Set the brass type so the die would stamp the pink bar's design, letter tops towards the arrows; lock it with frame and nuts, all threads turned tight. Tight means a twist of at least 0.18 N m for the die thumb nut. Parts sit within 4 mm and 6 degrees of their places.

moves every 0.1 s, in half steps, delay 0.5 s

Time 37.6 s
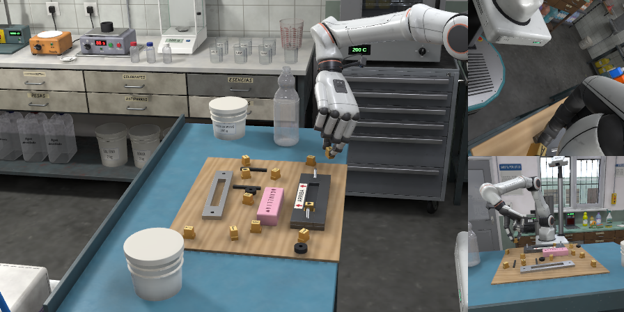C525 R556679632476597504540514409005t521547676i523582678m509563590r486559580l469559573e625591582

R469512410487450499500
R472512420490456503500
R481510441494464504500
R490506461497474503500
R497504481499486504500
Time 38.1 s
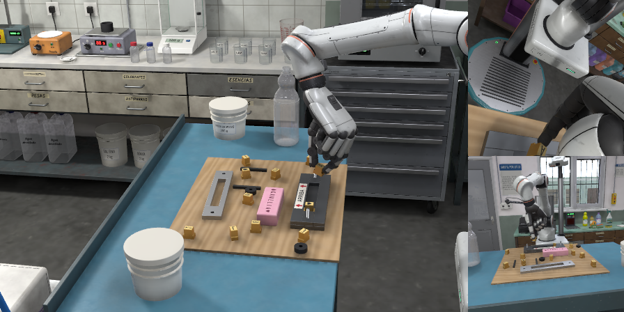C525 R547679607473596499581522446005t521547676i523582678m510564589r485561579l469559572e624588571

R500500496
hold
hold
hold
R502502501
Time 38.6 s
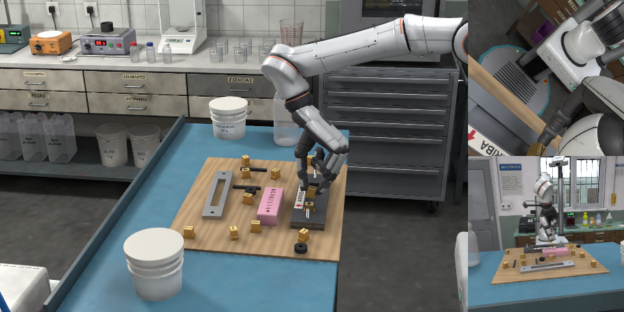C525 R540682586476595483596521481005t521547676i523582678m510564589r485561579l469559572e619589566

R502506501
R502508501499500497500
R504508501
R502510501500500500500
R503508499
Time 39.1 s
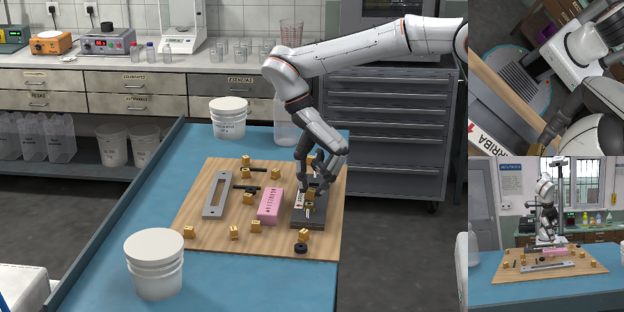C525 R540682586475595483596522481005t521547676i523582678m510564589r485561579l469559572e619589566

R503508497
R503508499
R503508499
R504506500
R507502499499500497500
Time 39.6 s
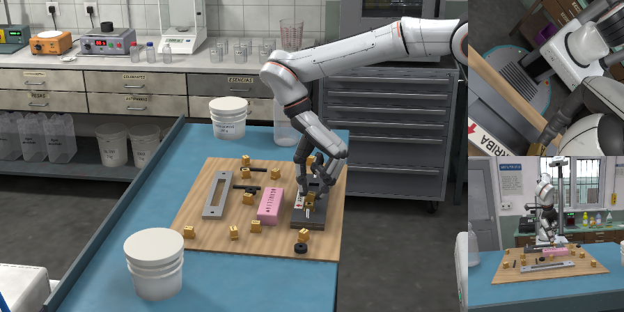C525 R540685586476595482596521481005t521547676i523582678m510564589r485561579l469559572e618590567

R504500500499500493500
R499502502498500488500
R496504500498500484500
R494504500497500481500
R493504501497500481500
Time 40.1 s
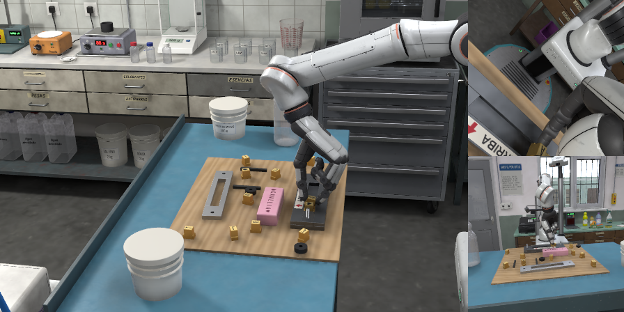C525 R540688586476595482596520481005t521547676i523582678m510564589r485561579l469559572e618590567

R491504501497500481500
R494504500497500486500t502512497i501490497
hold
hold
hold
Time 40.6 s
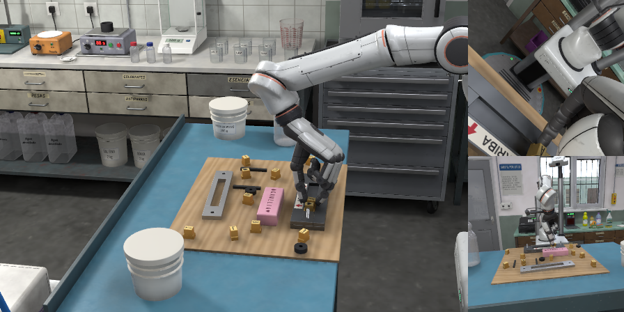C525 R540689586489597480598507481006t522546676i523582678m510564589r485561579l469559572e608595569

hold
R502498501
hold
hold
hold
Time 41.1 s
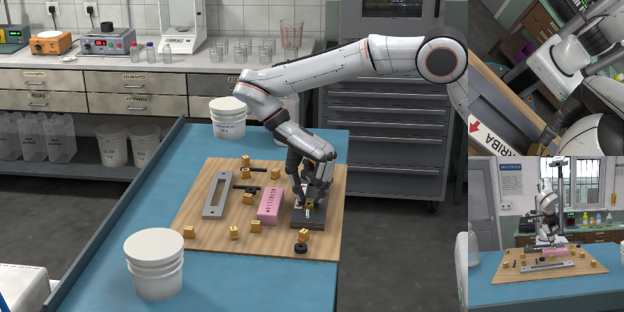C525 R539689586497598478598499481005t522547676i522582678m510564589r485561579l469559572e603599571

Rt501507498i501493498
Rt500501500i500499500
Rt500499500i500501500
Rt500499500i500502500
Rt500498500i500502500
Rt500498500i499503500r501500500l499500500
Rt500497500i499504500
Rt500499500i499504500
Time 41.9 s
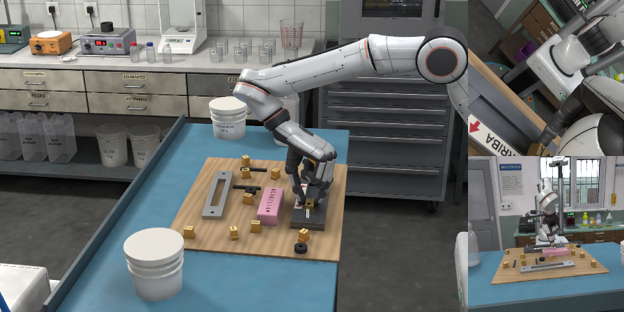C525 R539689586497598478598499481007t522546677i522583678m510564589r485561579l469559572e603599571

Ri500502500
Rr499500500l501500500
Rt500497500i499504500m500500503r499499502l502498503
R503494499t500492500i499509500m500498509r499498506l501499504
R503488499500498500500m500499506r500498505l501499506
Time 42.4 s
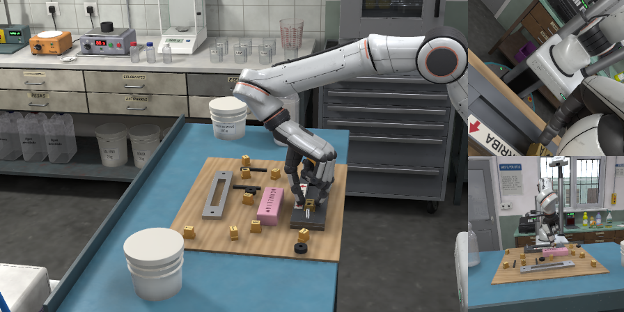C525 R539689586497598478598499481011t521543677i522586678m510564589r486561579l468559572e603599571

R499482504501492503500m499499509r500498508l501499505
R495482513504480506500i500502500m499499507r500500505
R490484526510460513500m499499507r500501505l500500502
R482490540516446519500m500500503r500500503l500500502
R475494552523438524500m500500503r500500503l500500502
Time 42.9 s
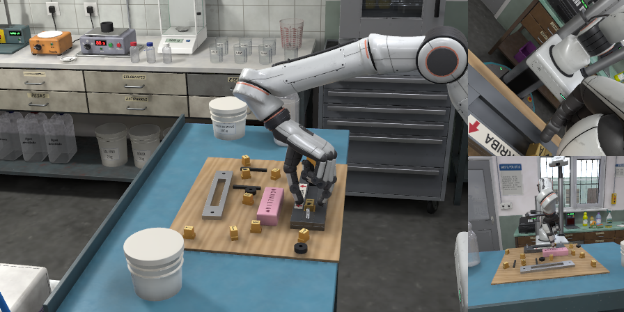C525 R539688586497598478598499481020t521538677i521595678m510563595r486559584l469558575e603598571

R470496563529436525500r500499502l501500502
R469496567532436522500r500499502l501500502
R468498569534436518500
R465498570533432513500r500499501l500499501
R465496570529426509500l500499501
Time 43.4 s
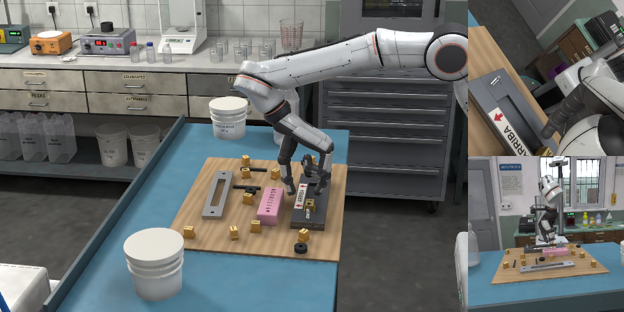C525 R535685593492598485598510515024t521535677i521599678m509561603r486559591l469557581e606596568

R465496572521420502500
R464498574516420498500l501499501
R463498576510424496500
R463496576504430495500
R463498576501438496500
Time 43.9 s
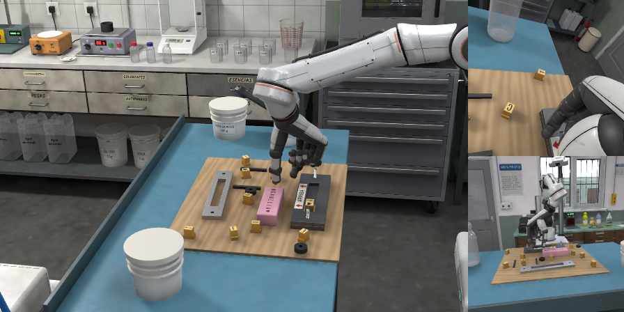C525 R524685615480598502561511579024t521535677i521599678m509561605r486557594l469556583e618589563

R463500576502444501500
R463500576503450503500
R466502575504456506500
R471502566506464507500
R477502553506472507500
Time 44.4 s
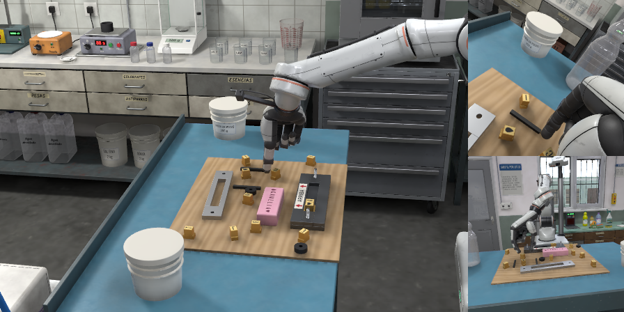C525 R513685634486599495496505600024t521535677i521599678m509561605r486557594l470555584e621589568

R485500537504482506500
R492500520502492505500
R499500508502498505500
hold
hold
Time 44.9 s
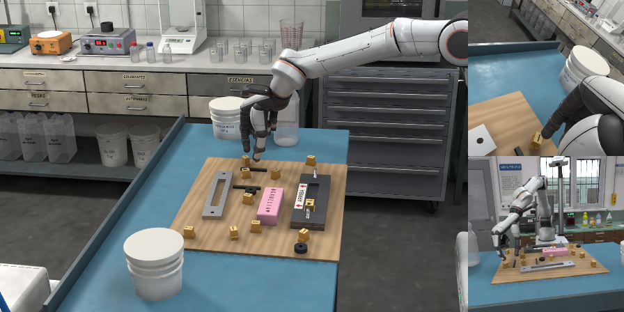C525 R505686651488599492460503592024t521535677i521599678m509561605r486557594l470555584e617592576

hold
R501498498500500500500
Rt500502500i500497500
R497504501499504502500t500505500i500494500
R494512504497506501500t500505500i500494500
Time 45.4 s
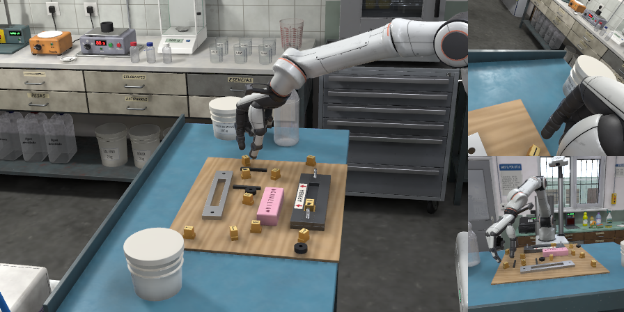C525 R503687655486599493455500589024t521535677i521599678m509561605r486557594l470555584e616593579

R494518504497504501500t500505500i500493500
R497520501t500505500i500493500
R503516499t500504500i501493500
R503512499t500504500i501493500
R503506499t500504500i501493500
Rt499505500i500493500
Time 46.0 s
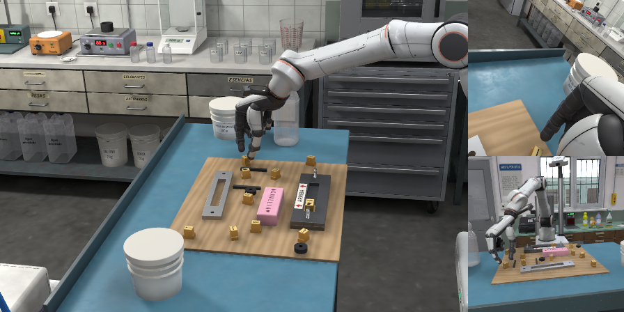C525 R502689655485599492457501590017t521539677i522593678m509561605r486557594l470555584e615594579

Rt500501500i500497499
Rt500504499i500495498m500500499r500500499
Rt501509497i501491496m500500496r500500496l501501497
Rt501512496i502489496m500499495l501501496
Rm500500495r500500496
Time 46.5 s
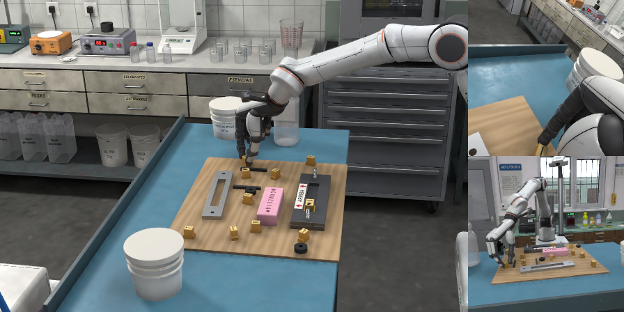C525 R502692655485598492457501590006t521545677i523583679m509561605r486557594l470555584e613595580

Ri502489497m500500495r500500496l501501496
Rm500500495r500500496
Rm500500496r500501496l500501497
R503488499m500500496r500501496l500501497
R503474497500502500500m500500496r500501496l500501497
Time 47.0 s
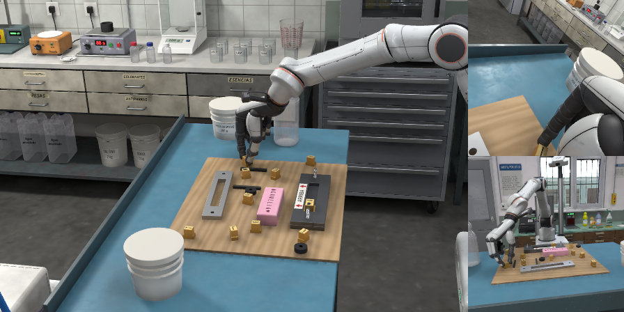C525 R502693655485598492457501590004t521546676i523582678m509561601r486557590l470556581e613595580

R506458490500506500500
R513450477500510500500m500501496r499501497l500501497
R522456461503516499500
R532468448503522499500m500501497r499502498
R536484437502528501500
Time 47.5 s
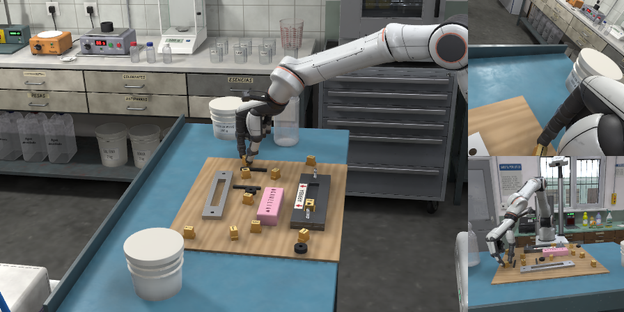C525 R502691655485598492457501590004t521546676i523582678m509562595r486558584l470558576e614595580

R539494434502532501500
R540500432504536501500m500501499r500502499
R541500430505540504500
R541500430504546506500
R543500431503554510500
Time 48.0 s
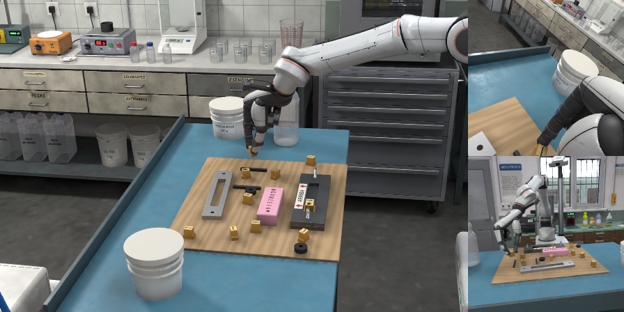C525 R508681645482598496474499597005t521546676i523582678m509563590r486559580l469559573e622589571

R543502431498564514500
R543500431491574518500
R541502435483578515500
R539502434476582512500
R538502433471582508500
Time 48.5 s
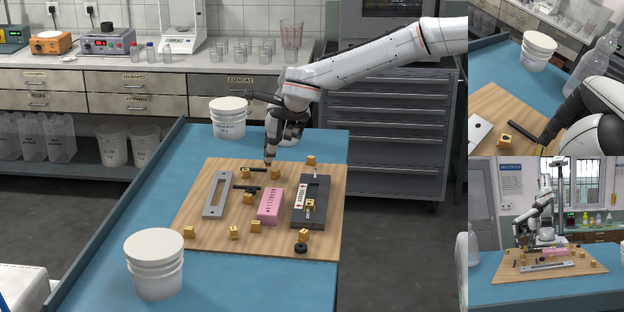C525 R518681627476597509515495599005t521546676i523582678m509564589r486561580l469559572e628586562

R537500435471580501500
R537502435477584499500t502511497
R535504434483588500500
R534504436487580501500
R531504445492564503500
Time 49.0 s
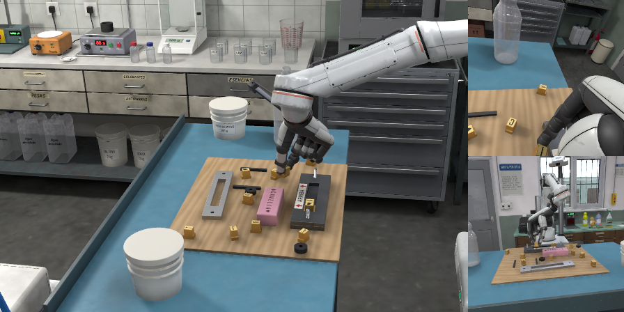C525 R529680609471594516577513562005t521546676i523582678m509564589r486561580l469559572e623587559

R525502460496542505500
R519502475497524503500
R511500489496512500500
hold
R502500501
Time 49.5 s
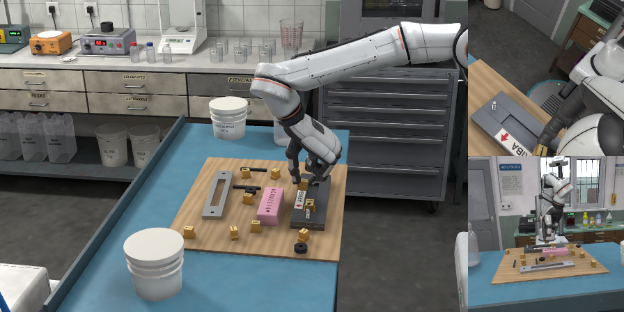C525 R538681592482596522598520493006t522546676i523582678m509564589r486561580l469559572e617590560

hold
hold
hold
R502500501499500502500
R504504501497504503500
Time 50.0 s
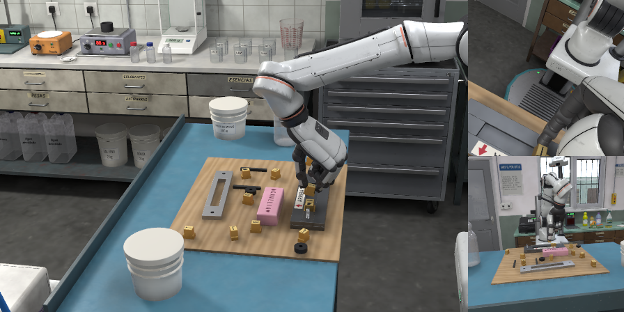C525 R540681589484596522596521481006t522546676i523582678m509564589r486561580l469559572e618589560

R506506502493506501500
R506508502
R504508501
R504510500
R503510499
R503508499
R503506499
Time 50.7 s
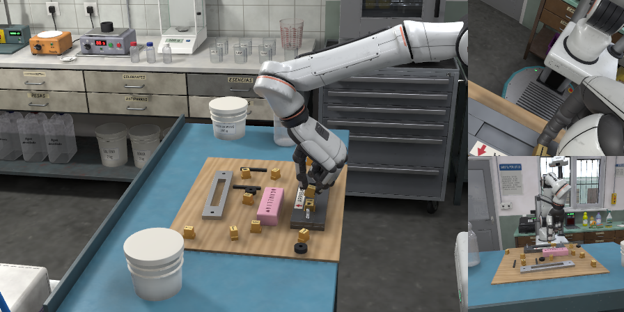C525 R541683589483597520595521477006t522546676i523582678m509564589r486561580l469559572e618589561

R502508501
R504506501
R506502500499500497500
R504498500499500493500
R499502502498500488500
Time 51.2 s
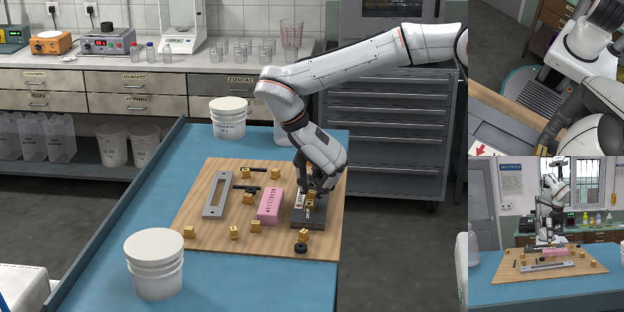C525 R541686589483597520595521477006t522546676i523582678m509564589r486561580l469559572e617589561

R496504500496500483500
R493506501497502481500
R491506501497502481500
R491504501497500481500
R494502500499500487500
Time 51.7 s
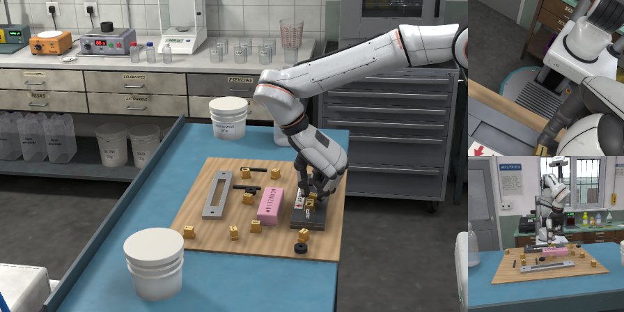C525 R541687589486597519596519477006t522546676i523582678m509564589r486561580l469559572e616590562

hold
hold
R502498501500500500500
hold
Rt502510498
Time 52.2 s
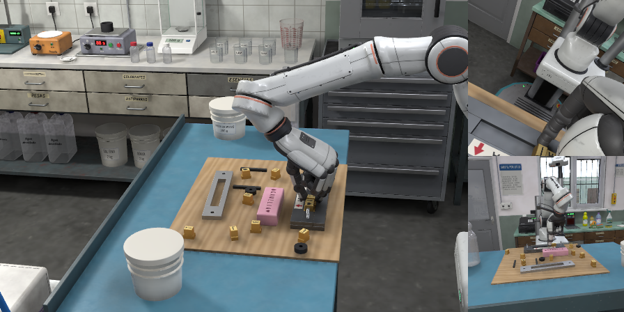C525 R540689589504599515597500476006t522546676i523582678m509564589r486561580l469559572e602598564

Rt501505499i500495498
Rt500500499i500501500
Rt500499500
Rt500498500i500502500
Rt500498500i500502500
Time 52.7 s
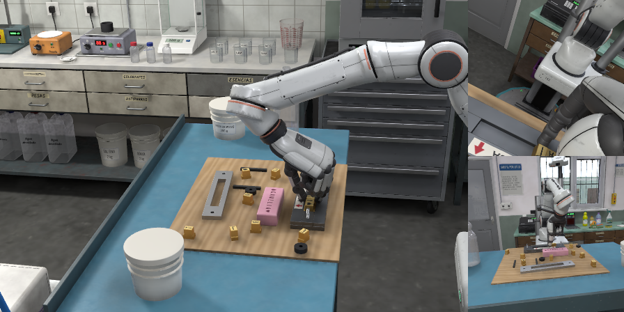C525 R540689589505599515597499476006t522546676i523582678m509564589r486561580l469559572e601599564

Rt500497500i499503500
Ri499504500m500499502r500499501l500499501
Rt500499500i499505500m500498507r500497504l500500504
Rt500502500m500499505r500496506l500498505
Rm500499510r500498509l501498508
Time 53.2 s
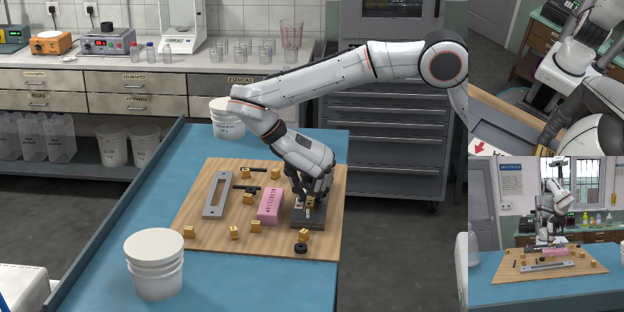C525 R540689589505599516597499476009t522544676i523584679m509564589r486561580l469559572e601599564

R502492501t500496500i500505499m500500506
R502480501500498500500t499492500i499508499m499501506r500499504l500500504
R495466496497486501500m499500503r500500503l500500502
R485458490496472505500t500496500m500500503r500500503l501500502
R473462481496458511500m500500503
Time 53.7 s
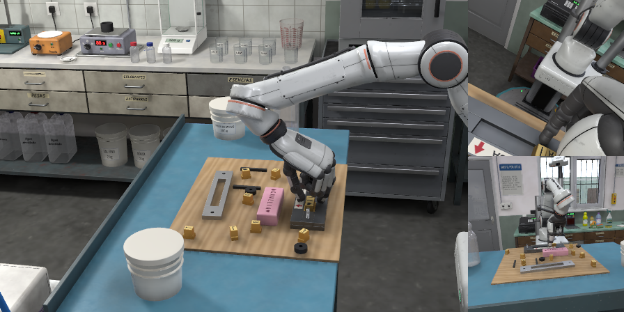C525 R540689589505599516597499476013t522542676i522590679m509562594r486557585l469557577e601599564

R462472472496444516500m500500503r500500502l501499501
R451484465498436521500l500499501
R444494462503432525500
R442498462508428523500
R441498459512418518500
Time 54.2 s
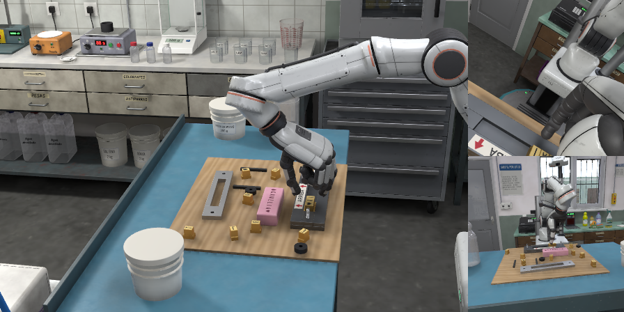C525 R537682587500599514600501491024t521535676i521598678m509562603r486557592l469556583e604596561

R450496465515420510500
R461498474514432503500
R467500480513440501500
R468500483512442498500
R461504478513438501500
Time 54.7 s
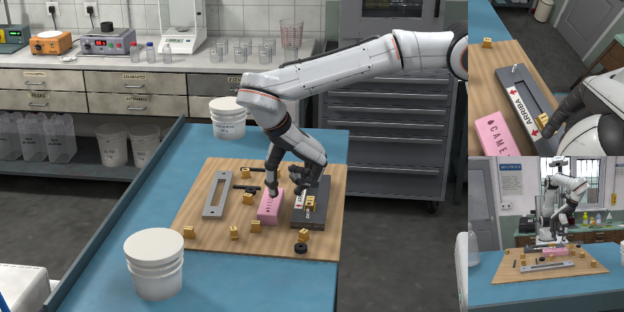C525 R522679579478597508588516545024t521535676i521599678m509562605r486557594l469555584e612592555

R447514470512430503500
R444520467510432506500
R450522469509444510500
R462522476506460511500
R476518486503476510500
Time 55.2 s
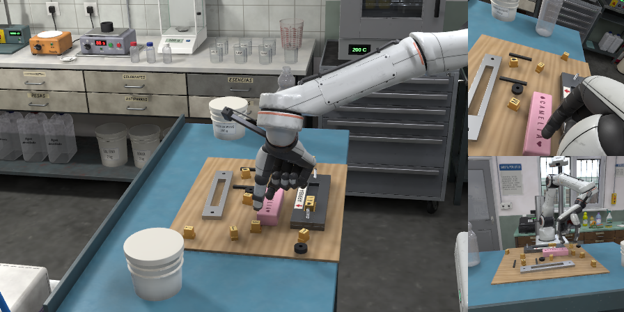C525 R510679571473596502541510591024t521535676i521599678m509562605r486557594l469555584e618589550

R490508494501488507500
R500502500
hold
hold
hold
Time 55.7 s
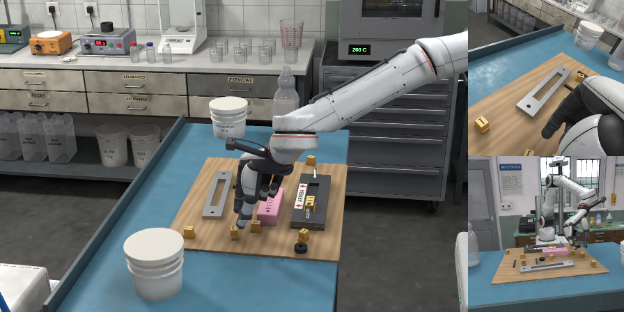C525 R496685562470595495487501599024t521535676i521599678m509562605r486557594l469555584e620588549

hold
hold
R501498503
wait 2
Ri500501500
R500506504500502500500t500504500i500496500
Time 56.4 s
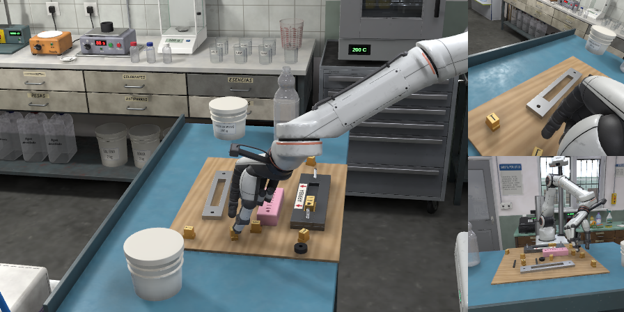C525 R494686561468595494481500598024t521535676i521599678m509562605r486557594l469555584e621588549

R499514508498506499500
R500520506t500504500
R501518503499502502500t500503500i500496500
R502516501t500503500i500496500
R502512501t500503500i500496500
R504506501t500503500i500496500
Rt500503500i500496500
R502498501t500503500i500495500
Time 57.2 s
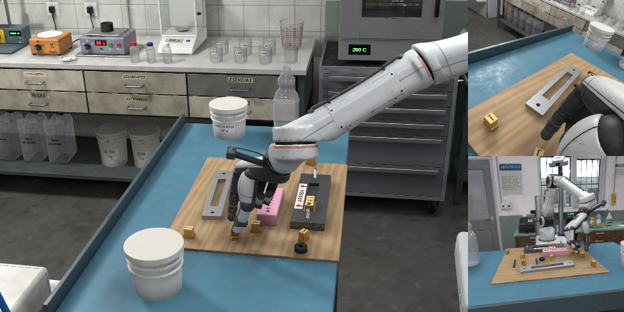C525 R494689562468595494484501599019t521539676i521596678m509562605r486557594l469555584e619589549

Rt500503500i500495500
Rt499503500i500495500
Rt499503500i500495500
Rt500504500i501495500
Rt500501499i500498499
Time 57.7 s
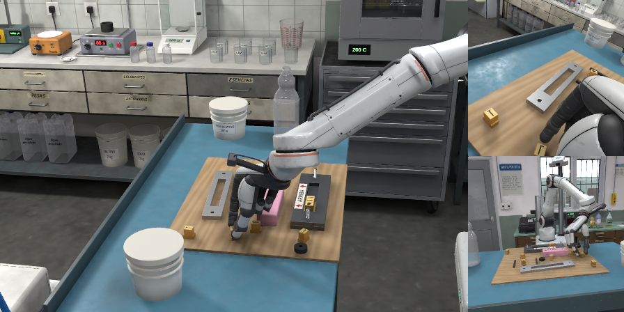C525 R494692562468594494484500599011t522544676i522590678m509562605r486557594l469555584e618589549

Rt501505498i501494498m500500498r500500498l501500498
R504496501t501509497i501491496m500499495r500500496l501501496
R504482501t501510497r500500496
R505466504500502500500i501491497m500500495r500500496l501501496
R513448510499510497500t501510498m500500495r500500496l501501497
